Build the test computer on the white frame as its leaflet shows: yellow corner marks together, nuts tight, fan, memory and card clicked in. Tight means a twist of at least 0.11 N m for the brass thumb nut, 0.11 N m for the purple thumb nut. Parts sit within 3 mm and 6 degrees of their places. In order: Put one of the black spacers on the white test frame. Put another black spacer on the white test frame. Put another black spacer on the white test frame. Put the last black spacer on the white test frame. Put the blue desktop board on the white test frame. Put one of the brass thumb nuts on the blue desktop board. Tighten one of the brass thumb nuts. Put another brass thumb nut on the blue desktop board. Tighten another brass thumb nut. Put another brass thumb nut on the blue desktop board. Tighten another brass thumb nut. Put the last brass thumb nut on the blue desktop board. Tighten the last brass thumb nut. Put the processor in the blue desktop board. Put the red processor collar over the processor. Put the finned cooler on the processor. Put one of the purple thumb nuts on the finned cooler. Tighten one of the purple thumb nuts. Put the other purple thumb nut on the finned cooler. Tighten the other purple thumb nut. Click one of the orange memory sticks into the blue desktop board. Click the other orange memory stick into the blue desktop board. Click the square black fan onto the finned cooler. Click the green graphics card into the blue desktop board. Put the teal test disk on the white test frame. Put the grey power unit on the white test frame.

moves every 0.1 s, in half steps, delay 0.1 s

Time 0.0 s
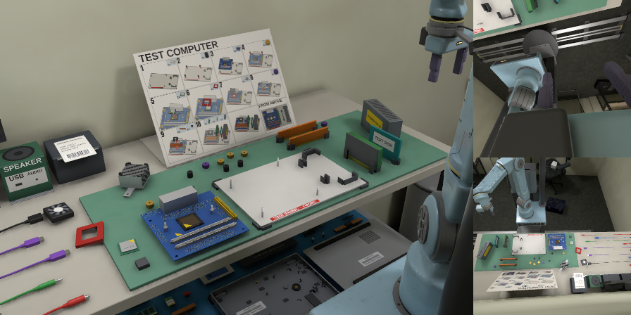C530 R601592483500600500584500555072e589523403

hold
B500505500
B501518500
B501532500
B501540500
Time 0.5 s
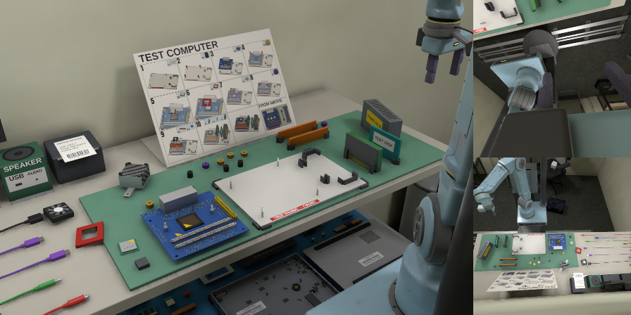C530 R595592479500600500584500555072e583523399

B501538500
B500527500
hold
hold
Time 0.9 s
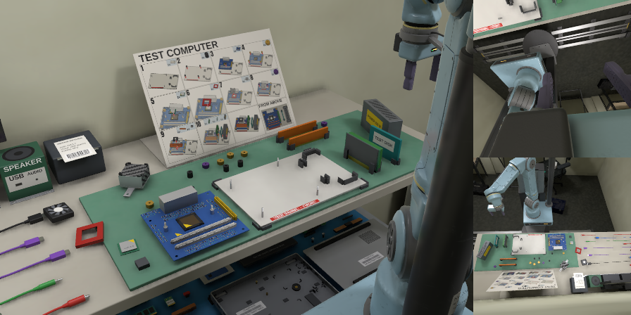C530 R584591472500600500584500555072e573523393

hold
hold
hold
hold
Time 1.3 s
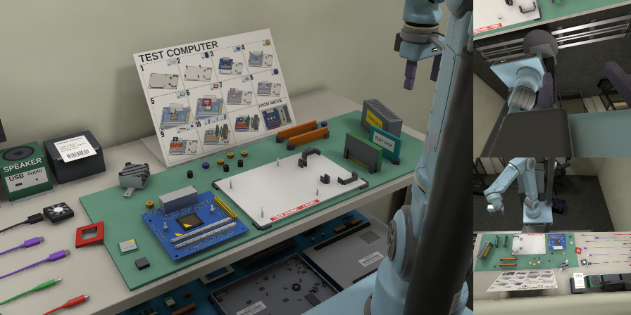C530 R585592473500600500584500555072e574523393

hold
R500498500
R496494501500500500460
R478494507500496500460
R455498515500490500460
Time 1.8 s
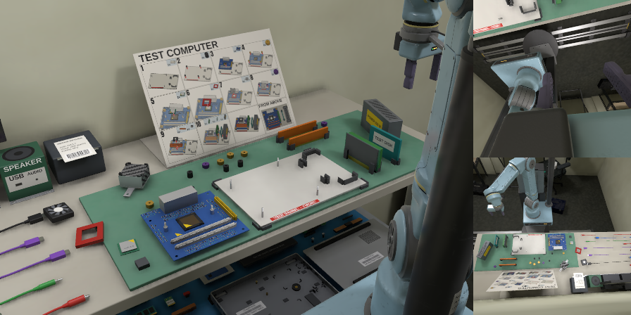C530 R583591473500600500583500556063e573523393

R432512524500484500460
R414526529500482500471
R403534533500480500500
R402536534500478500500
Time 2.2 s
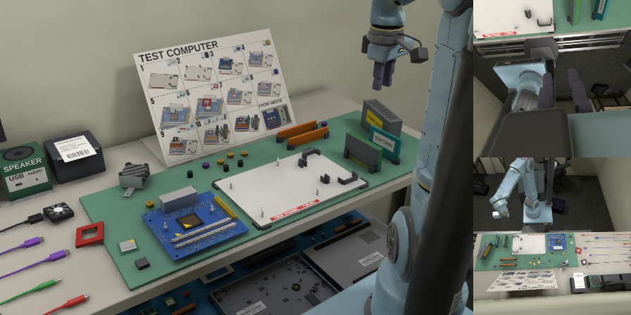C530 R565595479500600500575500566022e573524400

R400538534500478500500
R398540533500478500500
R400538534499478502500
R400540534499478502500
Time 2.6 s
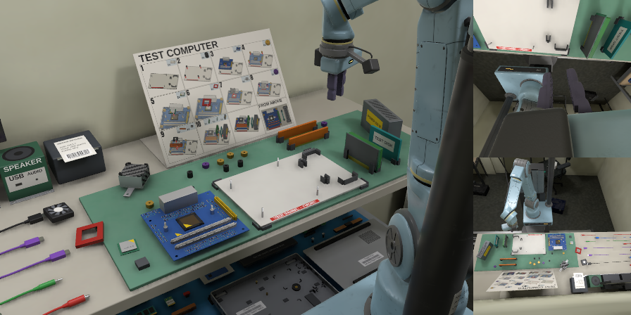C530 R543604487500600499562500578022e569526414

R405542533502478501500
R405548533502478501500
R409558532500478500500
R418568530500478500500
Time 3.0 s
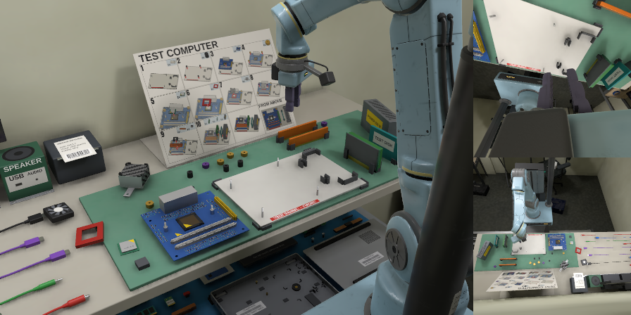C530 R522615494500600499548500588022e562531430

R427576526501478502500
R434584524501478502500
R438590523500478500500
R443588522500480500500
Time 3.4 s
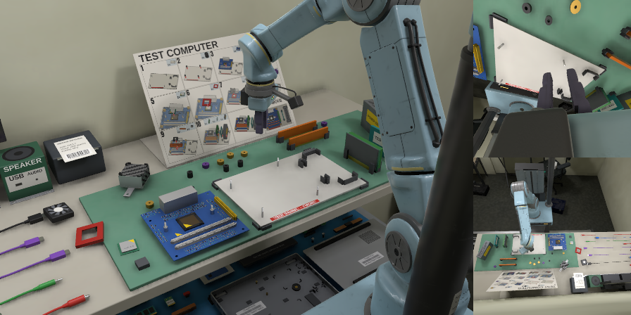C530 R508631498500600499534501594022e555538442

R452574518502484501500
R463558515502486501500
R483536508
R497520503
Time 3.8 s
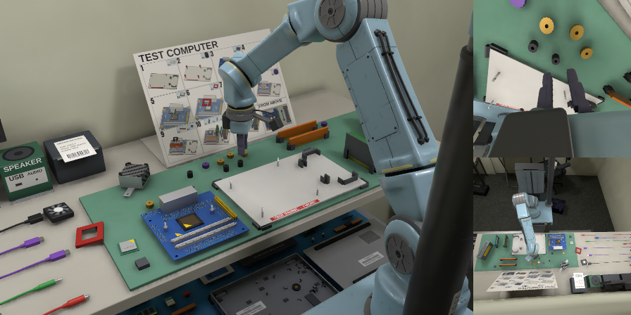C530 R498646501500600499522500597022e547548453

hold
hold
hold
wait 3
R502500501
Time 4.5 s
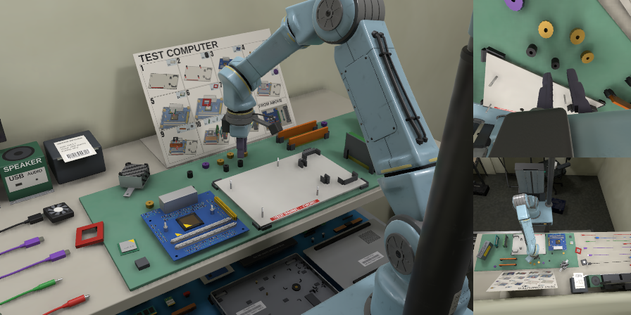C530 R498647502500600500523500597022e546549454

hold
hold
hold
R494514498
R490526497501502502500
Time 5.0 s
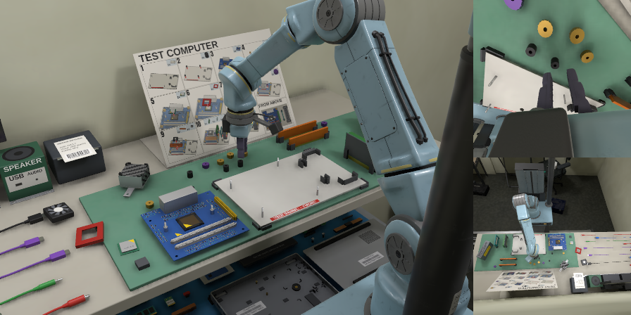C530 R498648502500600500523500597022e546550454

R492530498
R498524499500500500500
R499518502
R499508504
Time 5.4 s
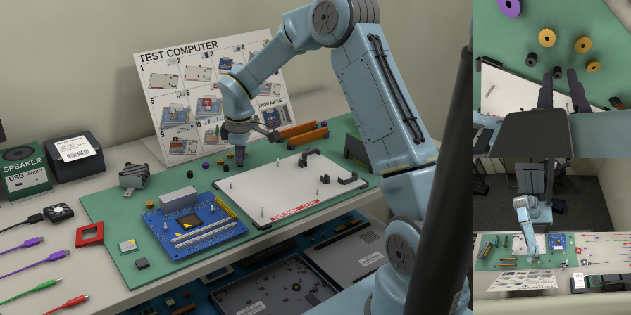C530 R497654502499600500523500597022e544552456

R499502502
hold
R500500500500500500487
R500500500
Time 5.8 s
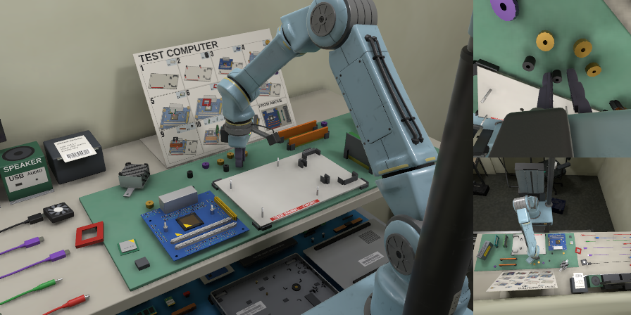C530 R497654502499600500523500597022e544552457

hold
hold
hold
hold
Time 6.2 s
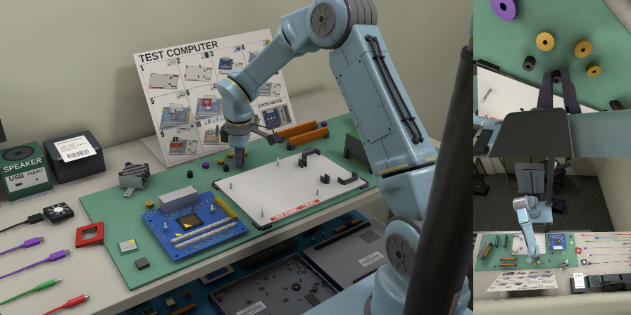C530 R497654502499600500523500597013e544552457

R500500500500500500490
hold
hold
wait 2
R500488500
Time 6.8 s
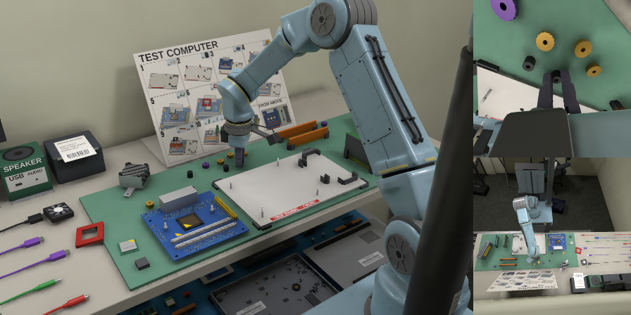C530 R497654502499600500523500597013e544552457

R502476494
R508470463
R514472429
R519474402
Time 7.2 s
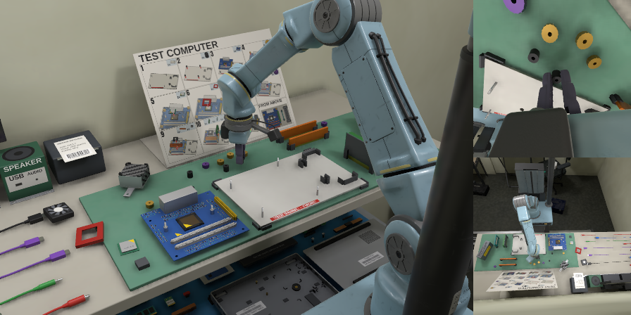C530 R498650499499600500523500597013e546549453

R523478386
R525480380
R525482380
R524484382
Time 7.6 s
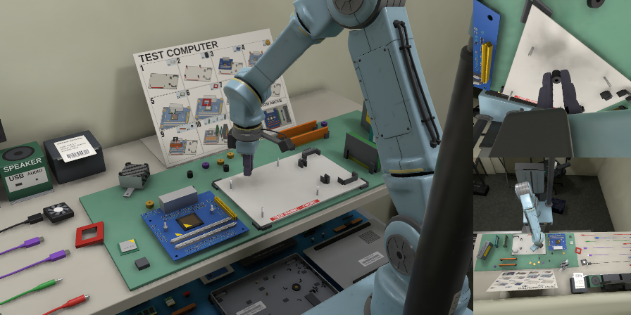C530 R502645475499600501523500597013e550537437

R524488384
R521496402
R515506425
R506512460
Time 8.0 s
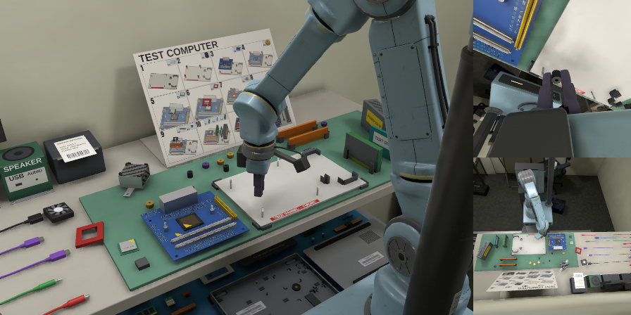C530 R508643449499600501524500597013e554529419

R501514488
R500508500
hold
hold
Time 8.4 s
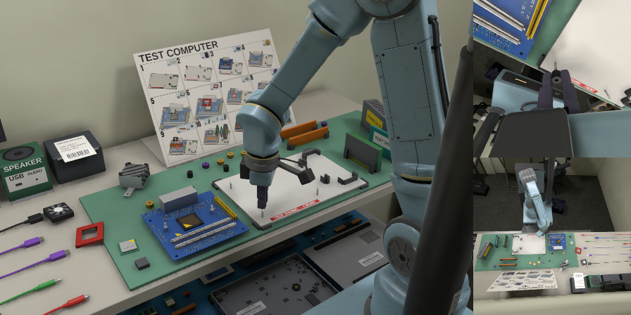C530 R508645446499600500523500597013e554529420

hold
hold
R498502501
R498506501
R498508501
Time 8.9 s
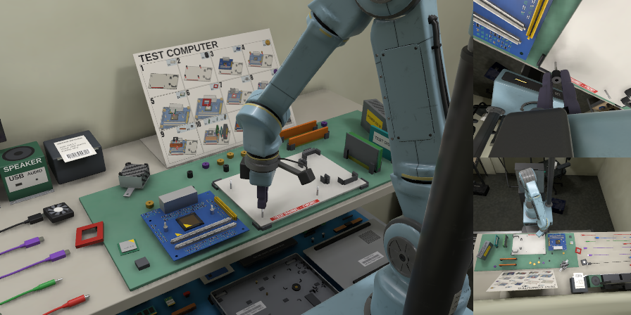C530 R508645446499600500523500597013e553529420

R500510500
R500510500
R500510500
R500510500
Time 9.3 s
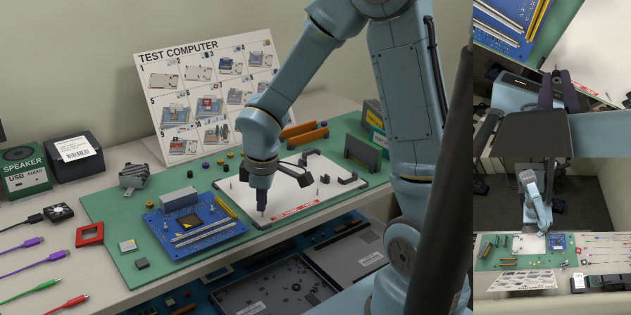C530 R508647446499600500523500597013e552530422

R500512500
R500512500
R500510500
R500510500
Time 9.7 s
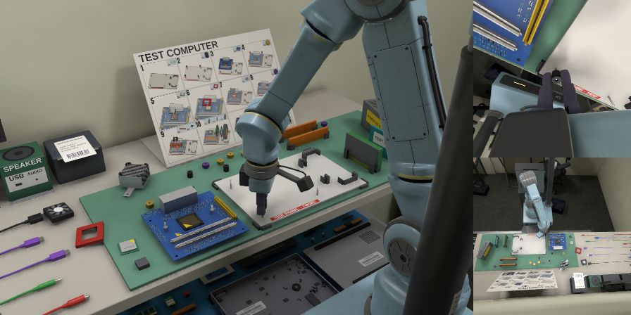C530 R508649446499600500523500597013e551531423

R500510500
R500510500
R500510500
hold
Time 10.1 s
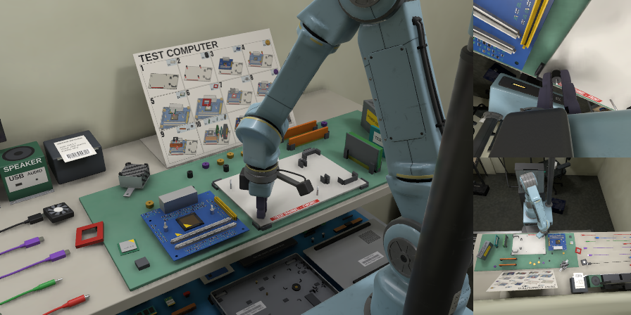C530 R508652446499600500523500597013e549532425

hold
R500502500500500500510
R500502500500500500507
hold
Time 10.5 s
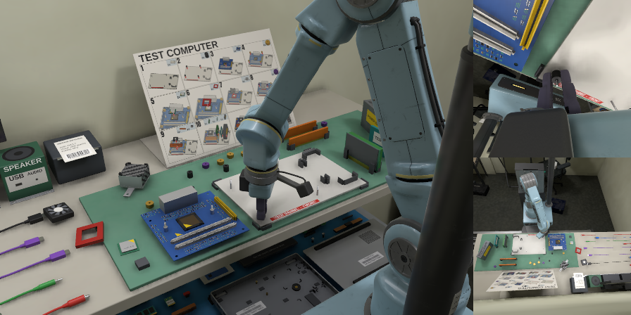C530 R508652446499600500523500597015e549532425

hold
hold
hold
R499498498
